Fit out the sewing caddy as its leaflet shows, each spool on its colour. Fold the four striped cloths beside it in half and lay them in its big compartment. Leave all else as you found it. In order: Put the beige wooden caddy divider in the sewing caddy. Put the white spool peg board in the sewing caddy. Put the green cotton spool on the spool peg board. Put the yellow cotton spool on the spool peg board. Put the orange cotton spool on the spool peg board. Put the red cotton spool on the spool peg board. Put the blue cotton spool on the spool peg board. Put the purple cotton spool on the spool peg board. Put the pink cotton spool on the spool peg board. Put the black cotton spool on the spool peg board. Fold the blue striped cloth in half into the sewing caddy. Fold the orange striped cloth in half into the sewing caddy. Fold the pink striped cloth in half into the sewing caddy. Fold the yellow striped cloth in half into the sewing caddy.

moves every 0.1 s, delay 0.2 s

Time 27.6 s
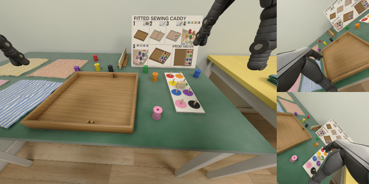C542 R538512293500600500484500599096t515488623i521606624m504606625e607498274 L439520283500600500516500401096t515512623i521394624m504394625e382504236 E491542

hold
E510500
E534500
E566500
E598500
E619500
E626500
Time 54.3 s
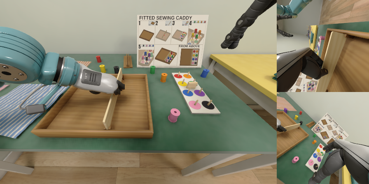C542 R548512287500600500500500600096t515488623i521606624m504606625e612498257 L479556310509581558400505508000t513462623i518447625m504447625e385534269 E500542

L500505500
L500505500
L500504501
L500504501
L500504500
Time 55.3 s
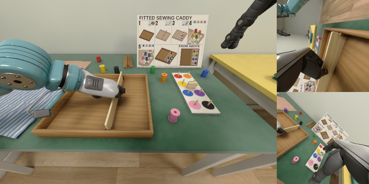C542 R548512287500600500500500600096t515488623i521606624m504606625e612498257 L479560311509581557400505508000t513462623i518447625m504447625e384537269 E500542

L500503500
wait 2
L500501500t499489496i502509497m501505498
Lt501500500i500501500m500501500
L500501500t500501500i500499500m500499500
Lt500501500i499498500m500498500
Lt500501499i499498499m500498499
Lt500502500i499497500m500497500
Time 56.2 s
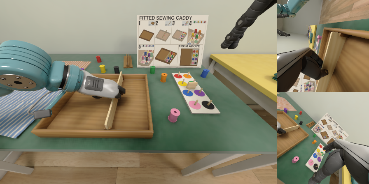C542 R548512287500600500500500600096t515488623i521606624m504606625e612498257 L479560311509581557400505508004t513465624i518446625m504446626e384537269 E500542

Lt501509500i500490500m500489500
Lt502510501i502488501m500488500
Lt502507501
Li503495500
Li502499500
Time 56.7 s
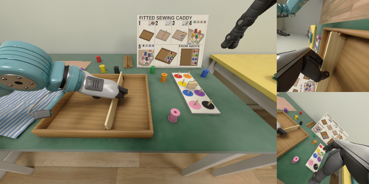C542 R548512287500600500500500600096t515488623i521606624m504606625e612498257 L479560311509581557400505508025t514474624i519434626m504434625e384537269 E500542

hold
hold
R502503504t500505501i500495501m500494500 L500491498t500504500i500495500m500495500
R503506508t500511501i500489501m500489500 L500482496t500510500i500490500m500490500
R505510513i500488501m500488500 L500473494499499500500t500511500i500489500m500489500e502482500
R506512516t500512500i500488500m500488500 L499468495499498500500
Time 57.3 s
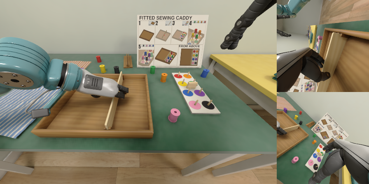C542 R548514288500600500500500600093t515493624i521600625m504601625e613499257 L479557310509581557400505508034t515477625i521429626m504429625e384535269 E500542

R507513518t500512500i500489500m500488500 L495471503497495500500
R507513518t500513500i500489500m500488500 L491478512495491499500
R507513518t500513500i500489500m500488500 L488487519493489499500i500499500
R507512517t500512500i500488500m500488500 L488493521493488499500
R507513518t500510500i500488500m500488500 L488497522493488498500
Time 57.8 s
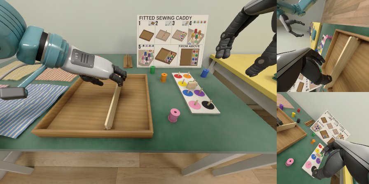C542 R551520297500600500500500600060t515509624i521584626m504584625e615504259 L477545312504584553400506498049t515485625i521421626m504421625e386528269 E500542

R507513518t500509500i500495500m500495500 L487498523493488498500
R507513517t500502500i500494500m500495500 L487498523493488499500
R507512517t500502500i500497500m500497500 L488498523493488499500
R507513518t500499500i500499500m500499500 L488497523494488499500
R506513518t500507499i500496499m500498499 L487497523494488499500
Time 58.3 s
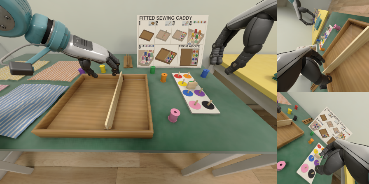C542 R555527307500600500500500600035t515521624i521570626m504571625e618510260 L469543324496592540404507473050t515485625i521421626m504421625e388527272 E500542

R506512517t500502500i500499500m500499500e503506500 L487497522493488499500e506493504
R507512517t500503500i500497500e502505500 L487498522493487499500
R507512517t501507499i500495499m500496500 L487498523494487499500
R507513518500501500500t500500501i500501500m500499500 L488498523494488499500
R507513518t500499500 L487498523493488498500
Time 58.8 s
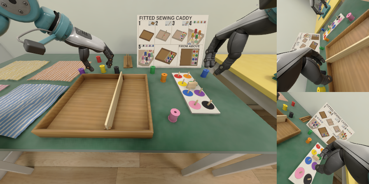C542 R559534316500600500500500600028t515525624i521567625m504569625e619514261 L462542336490596526413504451050t515485625i521421626m504421625e392524274 E500542

R507513518m500502500 L487498524493488498500
R506513517m500501500 L488500526494488498500
R506514517 L489501528495488497500
R505515516 L489503529496487496500
R503517514 L489505531496487496500
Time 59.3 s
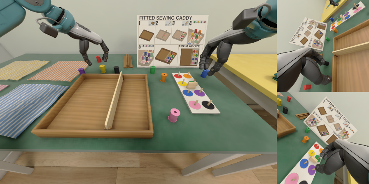C542 R562541326500600500500500600030t515524624i521569625m504569625e619518263 L455541349490599512426501433050t515485625i521421626m504421625e398523279 E500542

R502519513 L489507532496487496500e517498510
R501519512 L489507531496488496500e519497510
R500517510 L490505528497489496500e518498508
R500515508 L492504525498490496500
R500513506 L494504521499492497500
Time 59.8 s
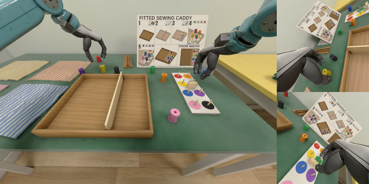C542 R563550333500600500500500600030t515524624i521569625m504569625e619523265 L449545365497600502443500418050t515485625i521421626m504421625e408522285 E500542

R500509504 L495503515499494498500
R500504502 L497501507
R500501501
L500500500
hold
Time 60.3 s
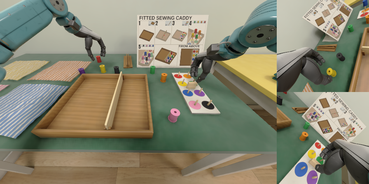C542 R563554335500600500500500600030t515524624i521569625m504569625e619524266 L448546371500600500450500413050t515485625i521421626m504421625e414522287 E500542

hold
R500504500
R500507500
R500512500
R499514500
R499516500
R499515500
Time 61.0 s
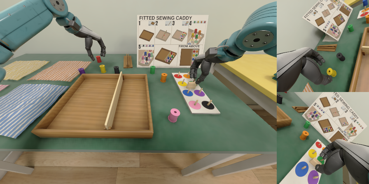C542 R563558335500600500501500600030t515524624i521569625m504569625e619526266 L448546371500600500450500413050t515485625i521421626m504421625e414522287 E500542

R500512500
R500507500
R500503500
hold
hold
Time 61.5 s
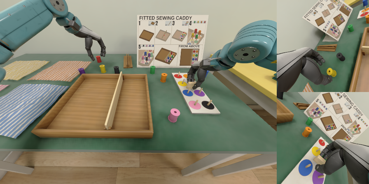C542 R563564335500600500500500600030t515524624i521569625m504569625e620528266 L448546371500600500450500413050t515485625i521421626m504421625e414522287 E500542

Rt500502500i500497500m500498500
Rt500505500i500495500m500495500
Ri500495500
Rt500504500i500495500m500495500
Rt500504500i500495500m500495500
Ri500495500m500495500
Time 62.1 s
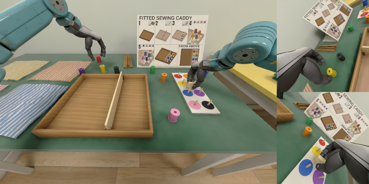C542 R563564335500600500500500600020t515529624i521564625m504564625e620528266 L448546371500600500450500413050t515485625i521421626m504421625e414522287 E500542

Rt500503500i500495500m500495500
Rt500504500i500494500m500495500
Ri500500499m500495500
Rt500504500i500501500m500495500
Rt500504499i500496499m500499499
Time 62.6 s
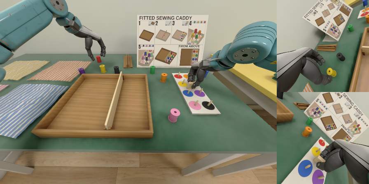C542 R563564335500600500500500600010t516533624i521558626m504558626e620528266 L448546371500600500450500413050t515485625i521421626m504421625e414522287 E500542

R500501500t501510497i500491498m500497498
Rt501517494i499487496m500495497
Rt501517493i499488495m500494497
Rt501518493i499487495m500493497
hold
Rt502518494
hold
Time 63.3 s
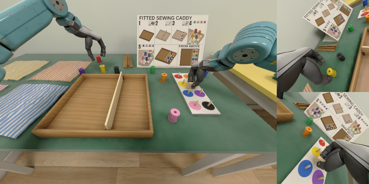C542 R563564335500600500500500600007t515534624i522556625m504556625e620528266 L448546371500600500450500413050t515485625i521421626m504421625e414522287 E500542

hold
R500495500
R500490500e499494500
R499483500e498490500
R498480499
R497478499
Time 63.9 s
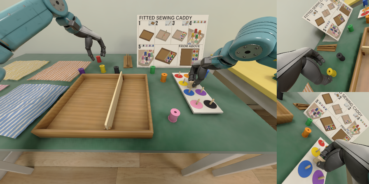C542 R563560335500600500500500600007t515534624i522556625m504556625e620526266 L448546371500600500450500413050t515485625i521421626m504421625e414522287 E500542

R495479499
R493479498
R493481497
R494485498
R496490499
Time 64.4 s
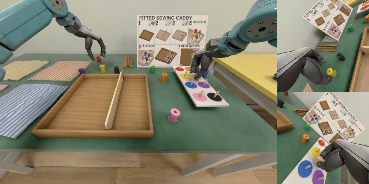C542 R560549334500600500500500600007t515534624i522556625m504556625e617521267 L448546371500600500450500413050t515485625i521421626m504421625e414522287 E500542

R498495500
hold
hold
hold
R493500498
R485500496
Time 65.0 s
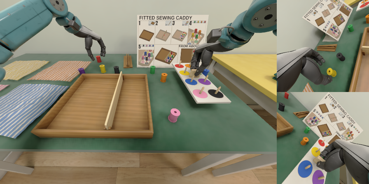C542 R559547333500600500500500600007t515534624i522556625m504556625e616520268 L448546371500600500450500413050t515485625i521421626m504421625e414522287 E500542

R476500493
R471499492
R469499491
R468500491e483489511
R468500491501500501500
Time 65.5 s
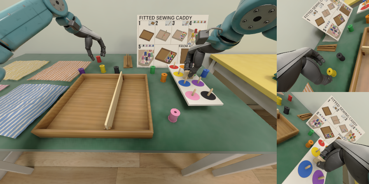C542 R548547331500600500500500600007t515534624i522556625m504556625e610518273 L448546371500600500450500413050t515485625i521421626m504421625e414522287 E500542

R468500491
R469500492
R468500492
R468500491
R468500491
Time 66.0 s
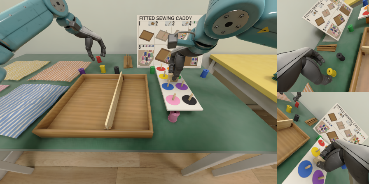C542 R533548327500600501500499600007t515534624i522556625m504556625e602514278 L448546371500600500450500413050t515485625i521421626m504421625e414522287 E500542

R469500492
R469499492500501501500
R469499491
R468500491
R468502492
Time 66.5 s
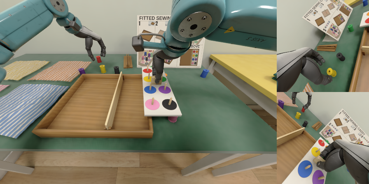C542 R515548322499600501501499600007t515534624i522556625m504556625e585510285 L448546371500600500450500413050t515485625i521421626m504421625e414522287 E500542

R469503492
R474507493
R479511495
R485512497
R489509498
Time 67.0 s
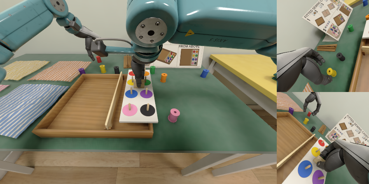C542 R500549318499600501501499600007t515534624i522556625m504556625e573509288 L448546371500600500450500413050t515485625i521421626m504421625e414522287 E500542

hold
R498501499
R500500500
hold
hold
